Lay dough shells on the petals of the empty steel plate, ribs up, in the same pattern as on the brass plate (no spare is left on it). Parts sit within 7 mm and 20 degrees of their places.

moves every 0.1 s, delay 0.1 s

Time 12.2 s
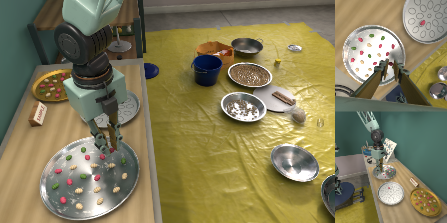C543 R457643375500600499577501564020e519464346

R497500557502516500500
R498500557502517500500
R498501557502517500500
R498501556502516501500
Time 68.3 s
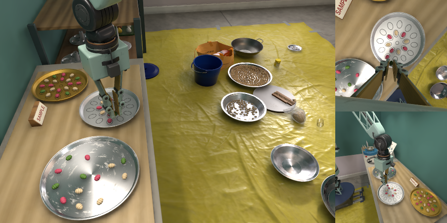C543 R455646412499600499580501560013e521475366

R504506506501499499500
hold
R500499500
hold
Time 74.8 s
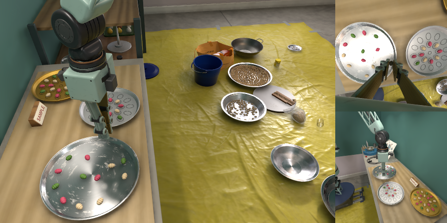C543 R452643389500600499523501597014e519468353

R514502549501507499500
R514503549502506499500
R513505545502506500500
R512507539502506500500
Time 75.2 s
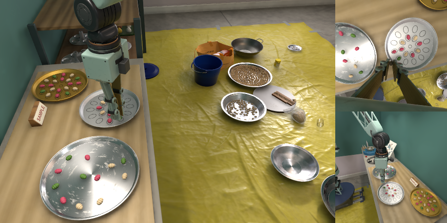C543 R458644408500600499532501595014e522472363

R509509529501504500500
R505509518501502500500
R502505509502501500500
hold
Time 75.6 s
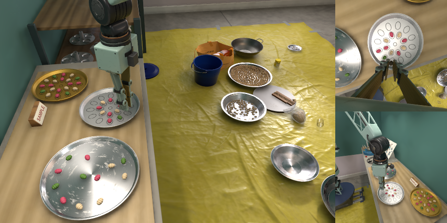C543 R462647421500600498538502593014e525477371

hold
hold
R500509499
R500516499
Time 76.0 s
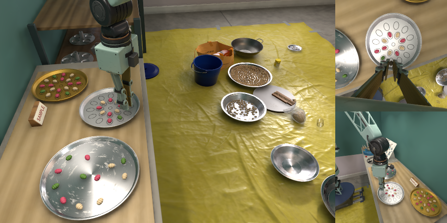C543 R462648422500600500538500593014e524477372

R500517499
R500510499
R500504500
R500503500500500500508
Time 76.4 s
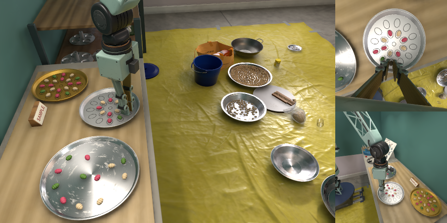C543 R462654421500600500538500593014e523480373

hold
hold
hold
R500499500
R500491500
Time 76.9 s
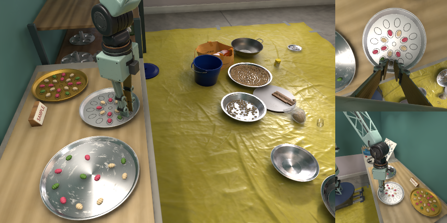C543 R462654421500600500538500593022e523481373

R500483499500501500500
R499479494500504500500
R497481488500508500500
R496486481500512500500
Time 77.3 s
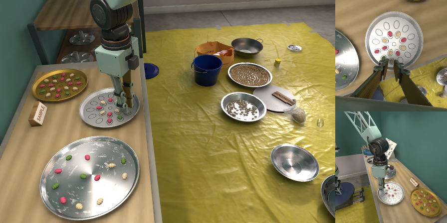C543 R462648420500600500540500592022e524476371

R496490477500515500500
R495495474500517500500
R495498472499517499500
R495499472499518499500
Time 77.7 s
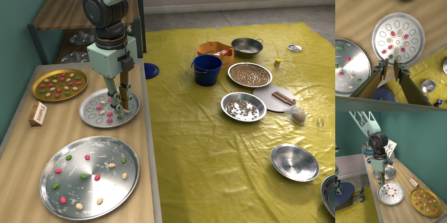C543 R460644409499600501562500579022e523470362

R495499472499518500500
R495500472499518500500
R495500472499518500500
R495501472499518500500
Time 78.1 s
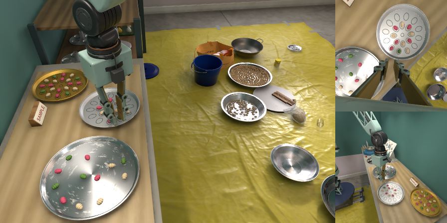C543 R457643397500600501581500559022e521468355

R495499472499518500500
R495500472499517500500
R494500472499517500500
R494500472499518500500
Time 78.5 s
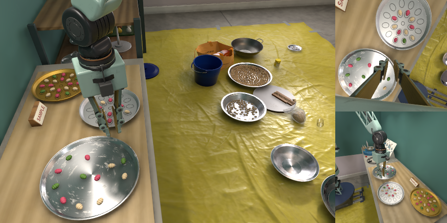C543 R455643386500600501593500538022e519466350

R495500472499518500500
R495500472499518500500
R495500473499518500500
R495500472499518500500
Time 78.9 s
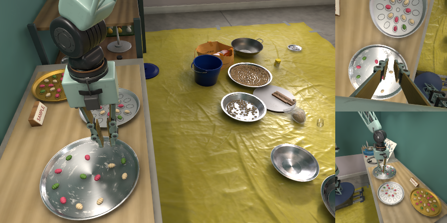C543 R453643373500600501600500508022e516464340

R495500472499517500500
R495501472500517500500
R495502473499518500500
R496504474499516500500
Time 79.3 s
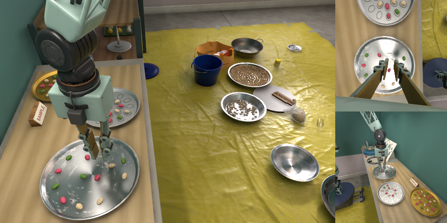C543 R451643362500600501599500484022e514463335

R496507478499514500500
R496509483499511500500
R497508490499507500500
R499505496
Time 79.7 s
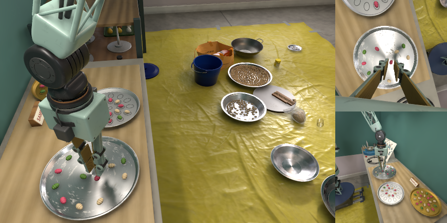C543 R449647352500600500592500462022e511465329

R500502499
hold
hold
R501508501
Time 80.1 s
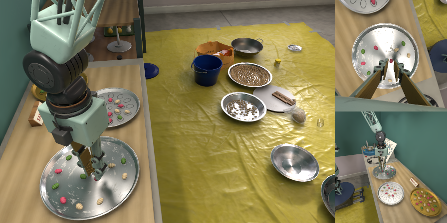C543 R449647351500600500592500461022e510465329

R501516501
R500517501
R499510500
R500505500
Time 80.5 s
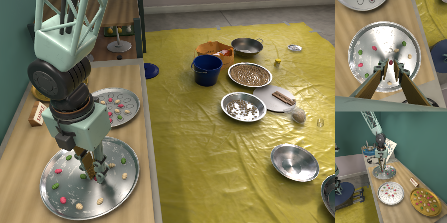C543 R449653352500600500592500461022e508469330

R500504500
hold
R500500500
R500499500500500500492
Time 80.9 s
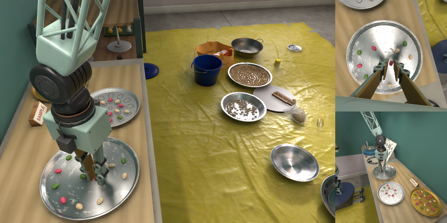C543 R449654352500600500592500461022e507470331

hold
R500500500
hold
R500499500
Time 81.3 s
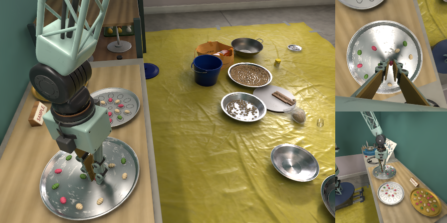C543 R449654352500600500592500461014e507469330

R500491500
R500483502500501500500
R502480510500504500500
R504482521500508500500
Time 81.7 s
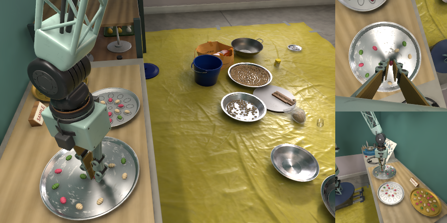C543 R449650352500600500592500460014e509467330

R506485533500512500500
R507490541500515500500
R508495546500517500500
R509498548500518499500
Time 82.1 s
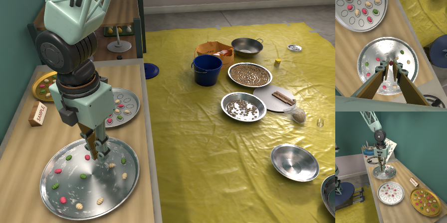C543 R452644367500600500582500443014e516464340

R509499549501518499500
R509501549501518500500
R508500548501518500500
R508500549501518500500
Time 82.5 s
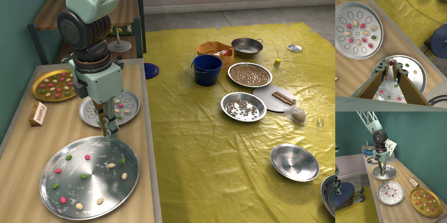C543 R456643388500600499563499422014e520467353

R508500548502517500500
R509500548502518500500
R509501548502518500500
R509503548502517500500
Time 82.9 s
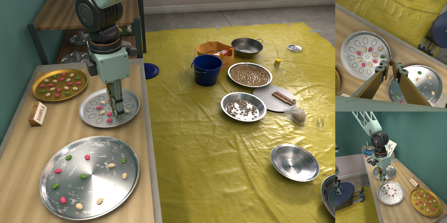C543 R459643409500600499540499408014e524472365

R508505544501516500500
R506508539501514500500
R505509529502510500500
R503509518502507500500
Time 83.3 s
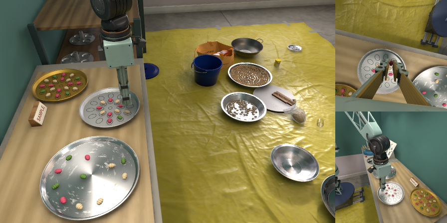C543 R462645426500600498520498402014e526477374

R501505507
hold
hold
hold
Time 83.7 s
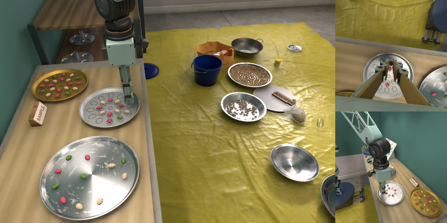C543 R463647431500600499514499401014e526480376

R500509500
R501516500
R500517501
R500510500
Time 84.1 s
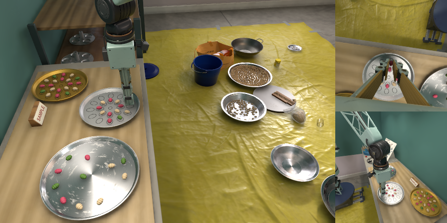C543 R463651431500600500514500401014e525482377

R500505500
R500503500500500501508
hold
hold
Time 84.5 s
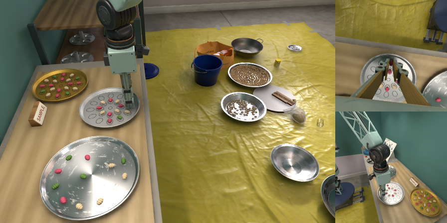C543 R463654431500600500514500401017e525484378

hold
R500499500
R500491500
R499483498
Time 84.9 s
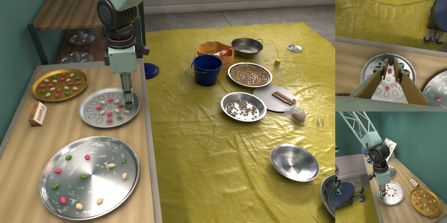C543 R463653431500600500514500401022e525483378

R495479491500497500500
R488482481500492499500
R481486470500488499500
R476490463500485500500
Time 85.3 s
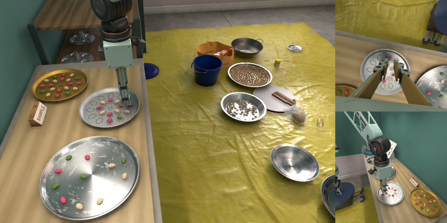C543 R459645423500600500524500403022e524477371

R473495459500483500500
R472498457500483500500
R471499456500483500500
R472499456499483500500
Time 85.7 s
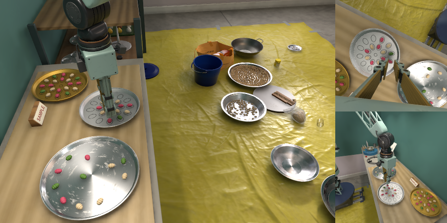C543 R446643405500600501548501412022e517475359

R472500456499482500500
R472500457499482500500
R471501457499483500500
R472502458499483501500
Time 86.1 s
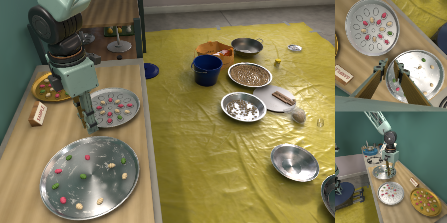C543 R436643389501600501567500426022e511476350

R474506460499484501500
R478508465499486501500
R483510474499490500500
R490508484499494501500
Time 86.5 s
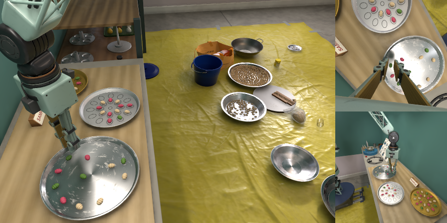C543 R425646372501600501582500443022e504479340

R495505492499497501500
hold
hold
hold
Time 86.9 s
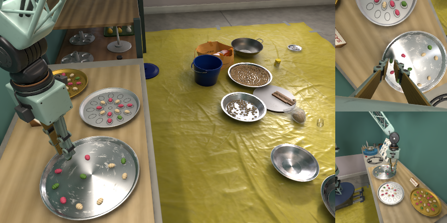C543 R423648369501600501585500447022e501481337

hold
R501508501
R501516501500501500500
R500517500
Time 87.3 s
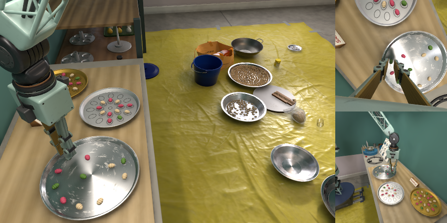C543 R423650369500600500584500446022e501482338

R500510500
R500504500
R500503500
hold
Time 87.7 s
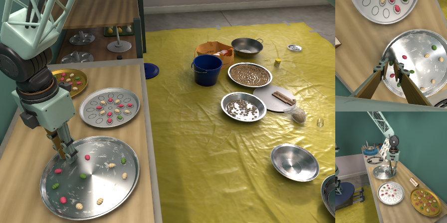C543 R423654369500600500584500446022e500485338

R500501500500500500492
hold
R500500500
hold
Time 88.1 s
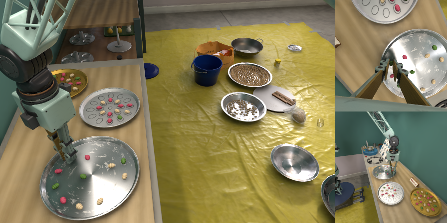C543 R423654369500600500584500446014e499485338

R500498500
R500491500
R501483502
R506480511500502500500
